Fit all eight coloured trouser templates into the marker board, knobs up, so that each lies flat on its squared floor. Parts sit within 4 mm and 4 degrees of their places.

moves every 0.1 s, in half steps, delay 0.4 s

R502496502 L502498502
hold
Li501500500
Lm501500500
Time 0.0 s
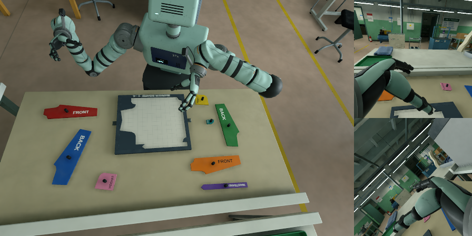C561 R414631391580490441441496419081t513490603i518589604m503589605e404711441 L520640348430565471466506594081t513510603i520411604m505411605e612630364

Li502500500m502500500
R502498502
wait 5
L500502502504500502500
L496508504512502505500e500504500
L492514506520502507500e502500502
L490522506526502509500e504500504
L488528507535502514500e508506504
L483528513545500518500e508510500
L479530517555498523500e504506502
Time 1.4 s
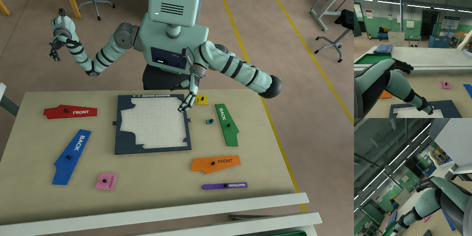C561 R414631391580490441441496419081t513490603i518589604m503589605e404710441 L519641349429565474466501594081t513510603i520411604m505411605e612631363

L477528521563494529500e510504506
L477520523572488536500e514510507
L473510523582482540500e514512505
L471496517592474544500e512508507
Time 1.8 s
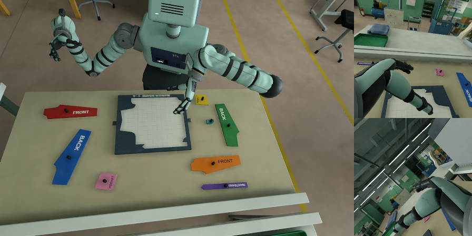C561 R414632391580490441441497419081t513490603i518589604m503589605e404711441 L516648351422562492468473591081t513510603i520411604m505411605e613631364

L472482505600466549500e514508509
L473468489608458553500e514510509
Re504500502 L480456465613448557500e514510509
Re500500500 L489448435617440558500e514510509
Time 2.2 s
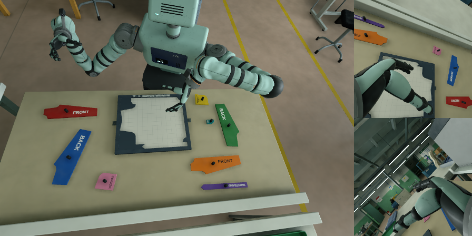C561 R414631391580490441441496419081t513490603i518589604m503589605e403711441 L509652356409539512475423559081t513510603i520411604m505411605e615633365

Re496502498 L504450406621434560500e514512507
L522458377623428560500e514512509
Re500500496 L545474358621424562500e514512509
Re498502496 L569494347619420564500e514510509
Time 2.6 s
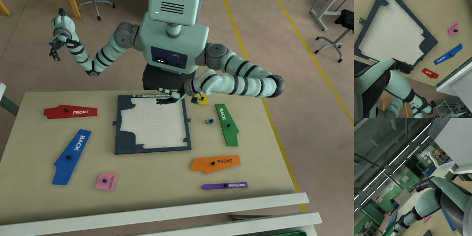C561 R414631391580490441441496419081t513490603i518589604m503589605e404710441 L502644353400495493506403478081t513510603i520411604m505411605e618633367

L594520344615418564500
L613540351607416563500
L628562370599414561500
L637578394591414556500
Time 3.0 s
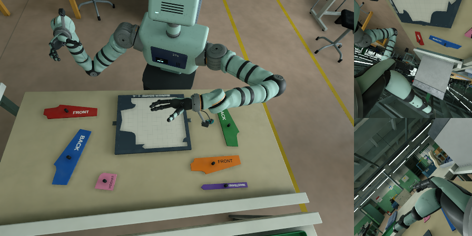C561 R414631391580490441441496419081t513490603i518589604m503589605e404710441 L507636325426490433566469432081t513510603i520411604m505411605e621635369

L640588419582416554500
L637590442572420547500
L628588466564424541500
L615582485554430537500
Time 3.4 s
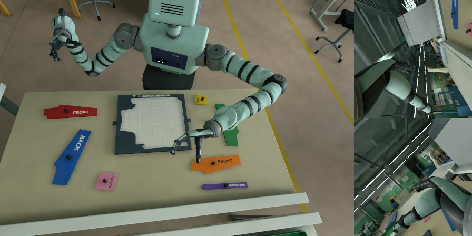C561 R414631391580490441441496419081t513490603i518589604m503589605e404711441 L532646291473537411589546493081t513510603i520411604m505411605e623637371

L600572501545438530500
L584562510537446522500
L565548513529456517500
L547534512523466513500
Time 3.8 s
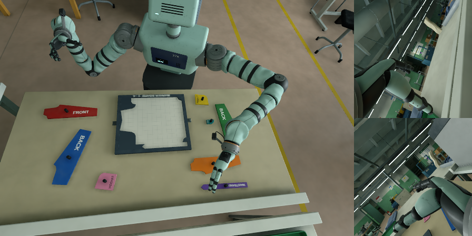C561 R415631391580490441441496419081t513490603i518589604m503589605e404711441 L565670277500581442542553574081t513510603i520411604m505411605e626638374

L531522512516478507500e496496498
L518510507508488502500
L506500504
L500496502500500500500
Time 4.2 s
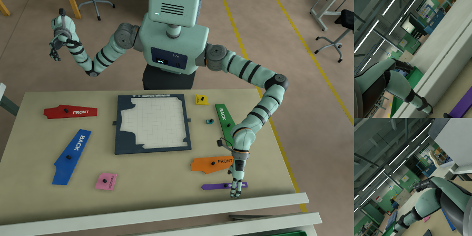C561 R415631391580490441441496419081t513490603i518589604m503589605e404711441 L582684279502594466502534594081t513510603i520411604m505411605e628639375

L500496502
hold
hold
hold
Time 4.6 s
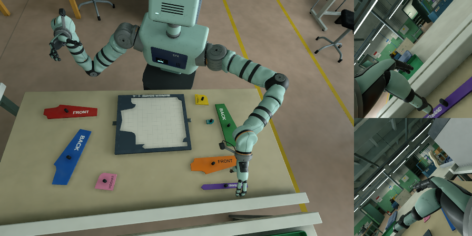C561 R415631391580490441441496419081t513490603i518589604m503589605e404711441 L585686280502596471494529596081t513510603i520411604m505411605e627639375

L500494504
L500492504
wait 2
L500502502502500500500i500501501
L500524500512500501500t500494501i500509501m500506500
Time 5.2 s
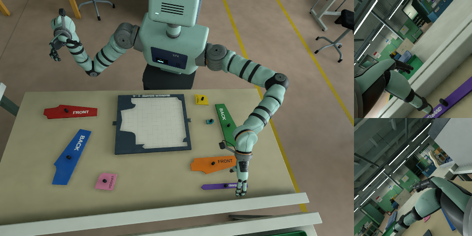C561 R415631391580490441441496419081t513490603i518589604m503589605e404710441 L585686281502596471494529596081t513510603i520411604m505411605e628639375

L502548500522500501500t500489501i500514501m500512500
L500558498528500503500t500488501m500512500
L500558498530500503500t500487500i500510499m500512500
L500550500524500501500t500488500i500511500m500512500
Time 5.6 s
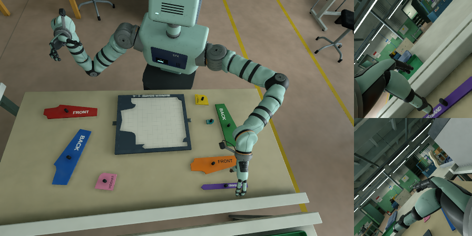C561 R415631391580490441441496419081t513490603i518589604m503589605e404710441 L585687281502596473494527596081t513510603i520411604m505411605e628639375

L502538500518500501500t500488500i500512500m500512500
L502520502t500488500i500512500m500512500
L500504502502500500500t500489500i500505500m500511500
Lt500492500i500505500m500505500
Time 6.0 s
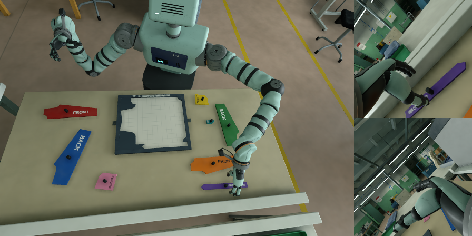C561 R415631391580490441441497420081t513490603i518589604m503589605e404710441 L585700280500600494494506600057t513496605i520427605m505425605e623642369

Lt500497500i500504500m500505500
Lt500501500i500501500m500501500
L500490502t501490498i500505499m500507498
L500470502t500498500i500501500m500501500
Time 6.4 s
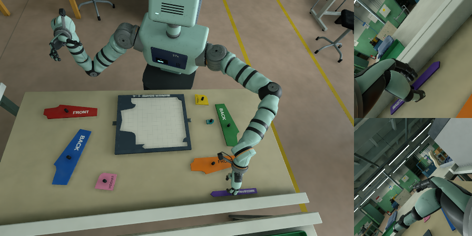C561 R415631391580490441441496419081t513490603i518589604m503589605e404710441 L585705280500600500494500600029t513482605i520439605m505440605e621644367

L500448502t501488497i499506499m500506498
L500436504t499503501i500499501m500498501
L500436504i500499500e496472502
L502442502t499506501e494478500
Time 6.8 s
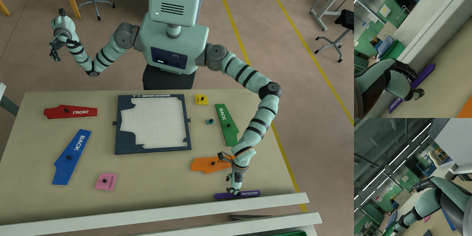C561 R415631391580490441441496419081t513490603i518589604m503589605e404711441 L585702280500600500494500600020t513476604i520443605m505444604e621643367

L502456500
L500478500
hold
hold
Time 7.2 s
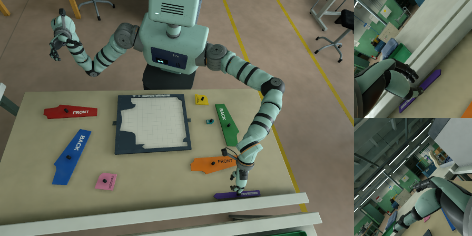C561 R415631391580490441441496419081t513490603i518589604m503589605e404711441 L585691281500600500494500600021t513477605i520443605m505443605e621639368

hold
L500496502
L502492496496502498500
L503486486488506495500
L503482478482510491500
L503474470477514487500
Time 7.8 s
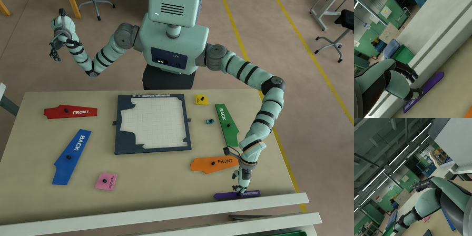C561 R415631391580490441441496419081t513490603i518589604m503589605e404711441 L585687280500600500494500600024t512479604i520443605m505443605e621637369

L504466462471518485500
L502458456465522480500e494498496
L498450454459528474500e492498496
L492440456455534468500e492502494
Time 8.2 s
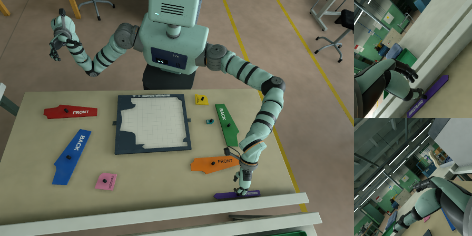C561 R415631391580490441441496419081t513490603i518589604m503589605e404711441 L586684276505599490500510599024t512479604i520443605m505443605e621638368

L486436457452538462500e492504494
L478430461450542456500e492504494
L467428468448548449500e492504494
L457432478449552443500e492508494
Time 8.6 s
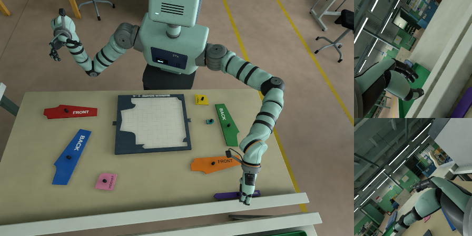C561 R415631391580490441441496419081t513490603i518589604m503589605e404711441 L586674265517591461523535591024t512479604i520443605m505443605e620637368

L448440492449556437500e492504492
L442454503451558430500
L437470515454560424500
L439490523456562418500
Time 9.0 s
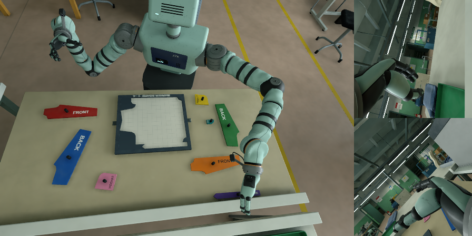C561 R415631391580490441441496419081t513490603i518589604m503589605e404711441 L581661256524566429559548565024t512479604i520443605m505443605e619637367

L439516529457562404500e485504487
L442542531455564392500e481508483
L452564534456564384500e479508481
L470578535460566384500e477504481
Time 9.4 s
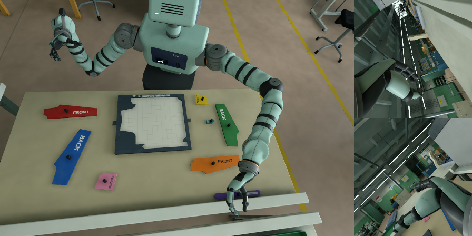C561 R415631391580490441441496419081t513490603i518589604m503589605e404711441 L568649255510524403597521516024t512479604i520443605m505443605e619638366

L490586532467566386500e475506481
L513584529473562389500e475502481
L533580526479560393500e475502481
L549572520487556397500e475502483
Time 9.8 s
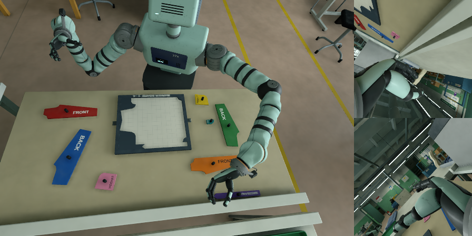C561 R415631391580490441441496419081t513490603i518589604m503589605e404711441 L555657261469497405579443476024t512479604i520443605m505443605e616638364

L563560515493550400500e475504483
L572544511499544406500e475504483
L576528508504538412500e473500485
L576514506506532418500e475500485
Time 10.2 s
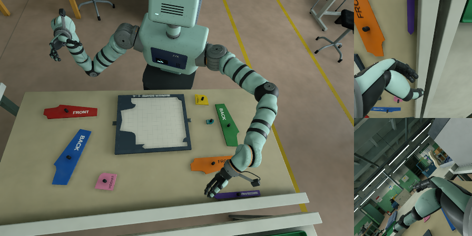C561 R415631391580490441441496419081t513490603i518589604m503589605e404710441 L557680269431527433484404478024t512479604i520443605m505443605e611639361

L574502506508524426500e479504487
L568494505509518434500e479504487
L558486505509514442500e479502487
L548482504508510450500e481504489
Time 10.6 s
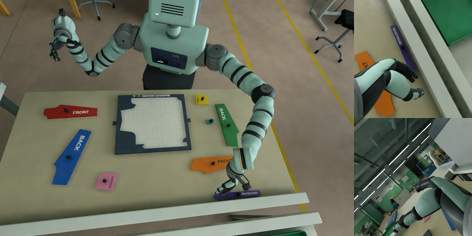C561 R415631391580490441441496420081t513490603i518589604m503589605e404710441 L573690271447571455421438495024t512479604i520443605m505443605e608639358

L542480504508506458500e482504491
L534480504506504466500e486504493
L524482505503502474500e488502493
L516486505503502482500e488502491
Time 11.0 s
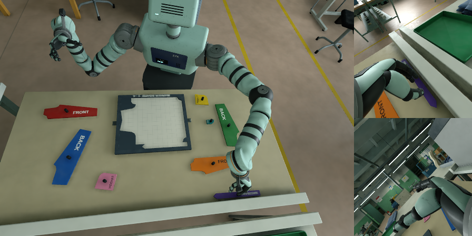C561 R415631391580490441441496419081t513490603i518589604m503589605e404711441 L587690272477591464403477505024t512479604i520443605m505443605e605639357

L510490502502502490500e492504496
L504494502500500496500
hold
hold
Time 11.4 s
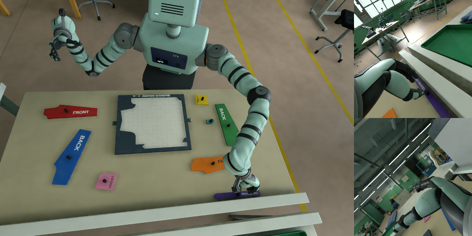C561 R415631391580490441441496419081t513490603i518589604m503589605e404711441 L595687273500595469400503508024t512479604i520443605m505443605e604639356

L502526502512500503500e477510485
L502552500524500503500e459520478
L502560498530500505500
L502558496532500506500
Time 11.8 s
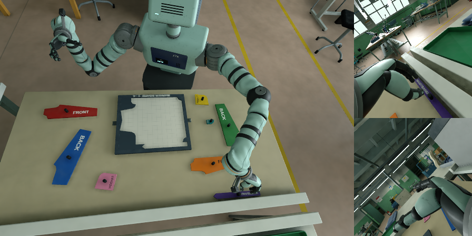C561 R415631391580490441441496419081t513490603i518589604m503589605e404711441 L597686273504595470401507509024t512479604i520443605m505443605e603639356

L502550498526500503500
L500538502518500503500
L500520504
L502504504502500500500
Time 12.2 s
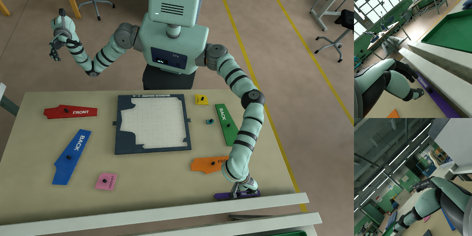C561 R414631391580490441441496420081t513490603i518589604m503589605e404711441 L597697273501599488400502509024t512479604i520443605m505443605e593646351

hold
hold
hold
hold
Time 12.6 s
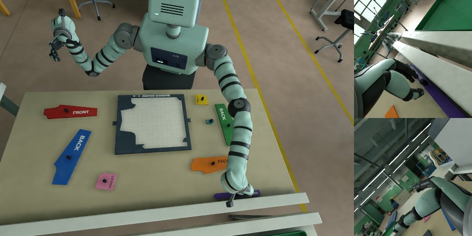C561 R414631391580490441441497420081t513490603i518589604m503589605e404710441 L597705273500600500400500509024t512479604i520443605m505443605e586651349

hold
L502496506
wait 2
L500498504
hold
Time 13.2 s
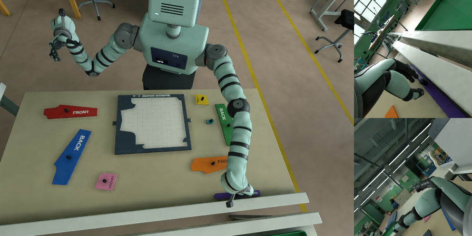C561 R414631391580490441441496419081t513490603i518589604m503589605e404711441 L597705273500600500400500509024t512479604i520443605m505443605e586651349

L506500502
L516506495
L518514495
L510520500
L504522504
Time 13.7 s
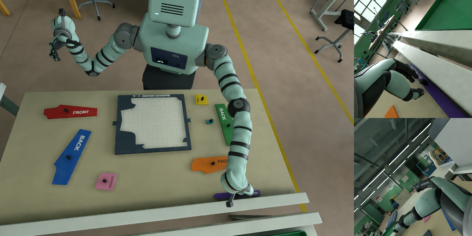C561 R414631391580490441441496419081t513490603i518589604m503589605e404711441 L597705273500600500400500509024t512479604i520443605m505443605e586651349

L500520504
L500514504t500495500i500504500m500505500
L500508506
L502504506t500495500m500505500
